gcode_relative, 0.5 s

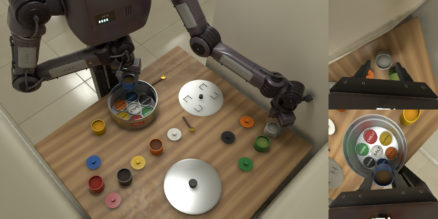R 116 19 988, 0 -1 -100, -55 -84 1, 55. L 547 461 929, 0 0 -100, 95 -30 0, 72. Base. Camera 907 -237 2016, -48 26 -84, 47 88 0

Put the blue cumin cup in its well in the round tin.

T1 G91 G1 X-1.6 Y0.7 Z-8.9 A0.1 B0.0 C0.1 S45.4
